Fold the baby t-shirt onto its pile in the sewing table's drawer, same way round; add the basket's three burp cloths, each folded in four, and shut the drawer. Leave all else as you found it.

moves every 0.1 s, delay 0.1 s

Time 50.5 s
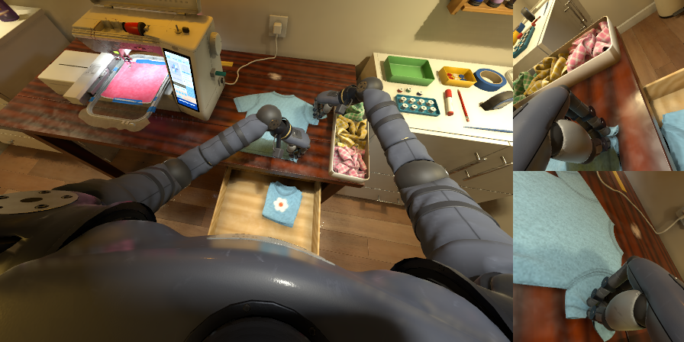C565 R568644384497600503430496571000t514539626i522551626m503550626r487548622l472549609e597592289 L540644335504600500400504495000t515463625i521449626m504449626r487452622l472449609e446613300

Rt505537481i497480491m502489494 Lt502482495i499508497m500503498
Rt506540478i497477489m502488493 Lt504469487i498515493m501505496
Lt506460479i497521490m501508494
L500502500i497522489m501510494
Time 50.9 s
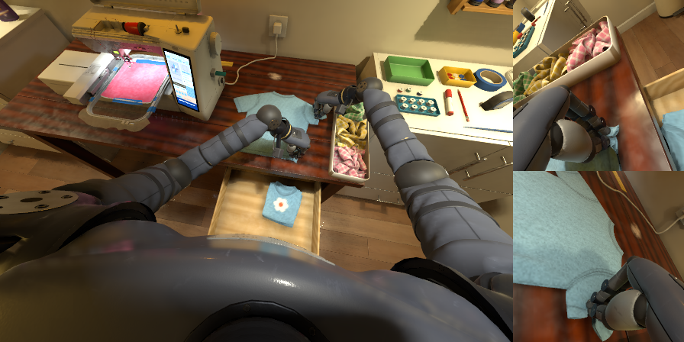C565 R568644384497600503430496571000t514542625i521546624m504551626r487546622l472549609e597592289 L540644335504600500400504495000t515461625i522449626m505450625r487453622l472451609e446613300

Rm501486493
Ri497483491
Li497523489
Rt507537479
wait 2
R500500500 L500501500
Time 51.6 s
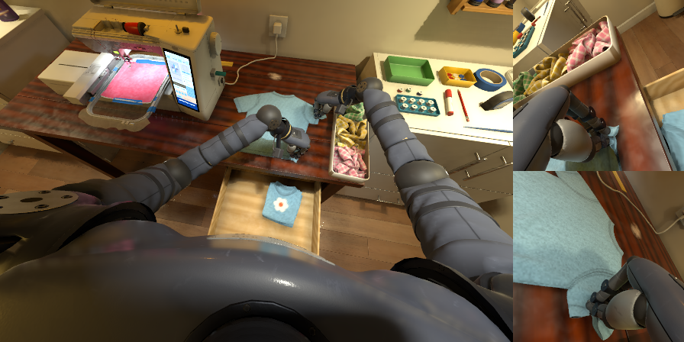C565 R568644384497600503430496571000t513544624i521546624m503551627r487546622l472549609e597592289 L540644335504600500400504495000t515460624i521449626m506449625r487453622l472451609e446613300

R499496501 L500499500500500499500
R497491501 L500497500
R495486501500500499500 L499495500500500499500
R494482502500500498500 L498493500500500499500
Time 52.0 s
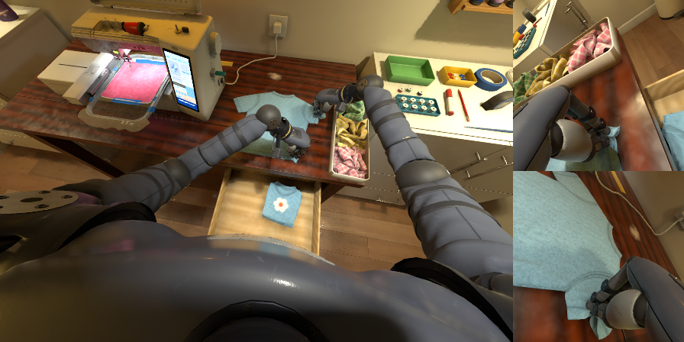C565 R567641384497600503430496571000t513545624i522546624m503552627r487546622l472549609e598592289 L540643335505600500400505496000t515460624i521449626m506449625r487453622l472451609e446613300

R491480502500500498500 L497492500500500498500
R488481503 L496491501500500497500
R486482504501500499500 L495492501500500497500
R484484504502499499500 L495493501500500497500
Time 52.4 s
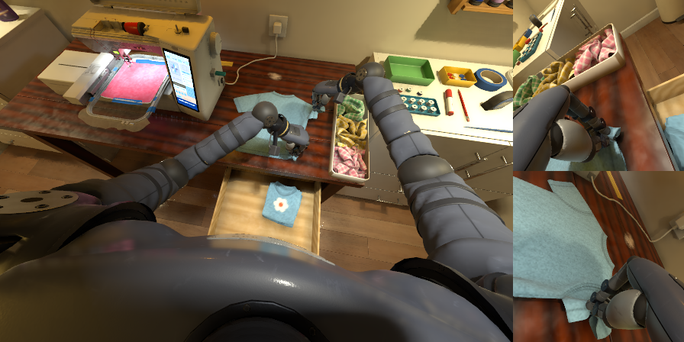C565 R563633385500600503430498572000t513545624i522546624m503552627r487546622l472549609e598590291 L539639335508600500400508495000t515460624i521449626m506449625r487453622l472451609e444613300

R482487504502498499500 L494494501500500496500
R481488504502498499500 L492495501500500496500
R480489505502498499500 L491496501500500496500
R479492505503498500500 L491496501500500495500
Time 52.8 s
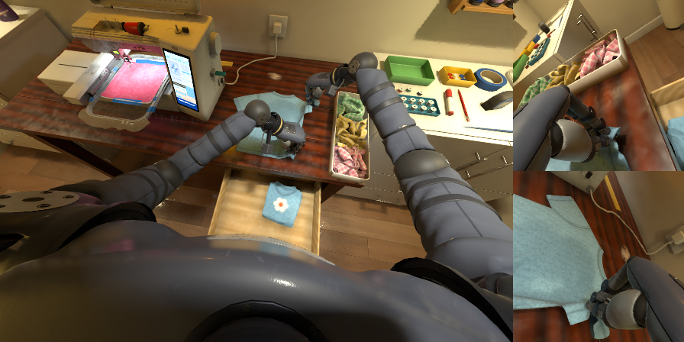C565 R555627387502600506428497570000t513545624i522546624m503552627r487546622l472549609e595588293 L536637336514599501401514496000t515460624i521449626m506449625r487453622l472451609e440613299

R478495505503498500500 L491498501500500495500
R479498505503499499500 L492499501500500495500
R479500505503500499500 L491500502501500495500
R478503504503500500500 L491501501500500495500
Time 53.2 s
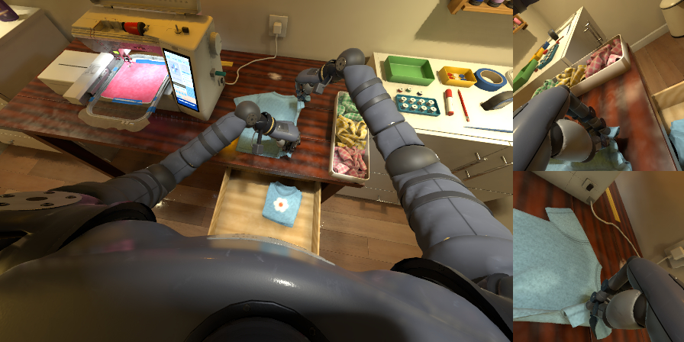C565 R545625389502599511427494568000t513545624i522546624m503552627r487546622l472549609e591588296 L533636336521598501402521496000t515460624i521449626m506449625r487453622l472451609e435614296

R478505505503500500500 L491502501500500495500
R480507505503500499500 L492502501500500494500
R480508505503500499500 L492502501500500494500
R480510504504500500500 L491503501500500493500
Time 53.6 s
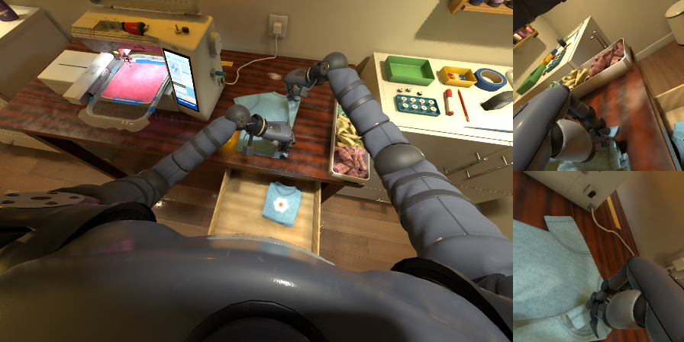C565 R536627392503599515427492568000t513546624i522546624m503552627r487546622l473549609e585589297 L529637337530595501405530496000t515460624i521448626m506449625r487453622l472451609e430615293

R481512504504500500500 L491504501500501493500
R484515503504500499500e490503501 L492506500500501493500
R485515503504500499500 L492506501500500492500
R489515502503500500500 L493507501500499493500
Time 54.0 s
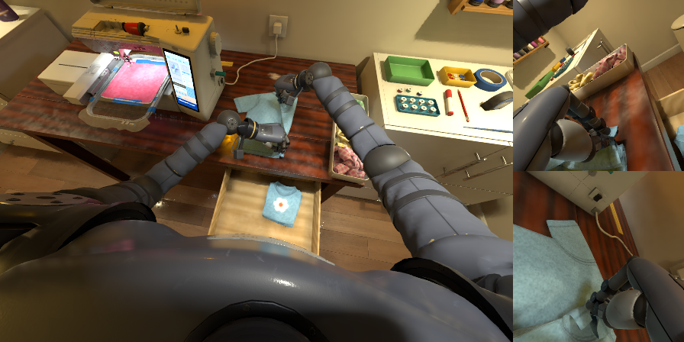C565 R528634394504598521427489567000t513546624i522546624m503552627r487546622l473549609e580591298 L526639337540592501408540497000t515460624i521449626m506449625r487453622l472451609e426616288

R491513502503500500500 L495506501501499494500
R495511501 L497504500501500496500
R496508500501500500500 L498503499500500498500
R498503500501500500500t507535480 L499502500
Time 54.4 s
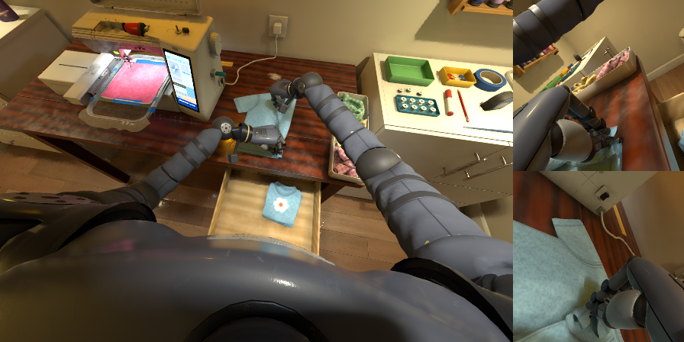C565 R525639394504597524427487567000t513546624i522546624m503552628r487546622l473549609e576593297 L524641337547588503412547496000t515460624i521449626m506449625r487453622l472451609e424618284

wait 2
R500500500
hold
R500500500 L502500499500500502500
R501499500 L504499499500500504500
